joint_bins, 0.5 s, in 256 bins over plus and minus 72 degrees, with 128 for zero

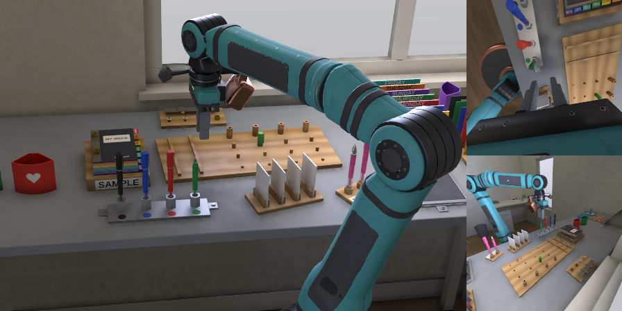R joints -50 -23 117 1 86 117, 288 278 187, -1 2 -100, 92 39 0, 25. Camera -1189 -23 1047, 84 13 -52, 17 -98 3

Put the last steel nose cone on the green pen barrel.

159 129 132 128 123 87 58
